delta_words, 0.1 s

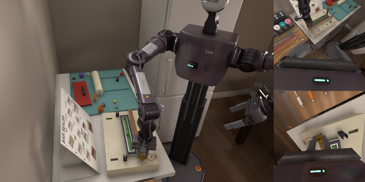R 81 852 673, 0 100 0, -100 0 4, 23. L 407 541 630, -59 74 33, 49 0 87, 110. Base. Camera 1830, 4 57 82, 100 -6 0

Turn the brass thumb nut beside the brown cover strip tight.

R up 1 cw 27 close 6 L right 0 tipaway 0 B500500500
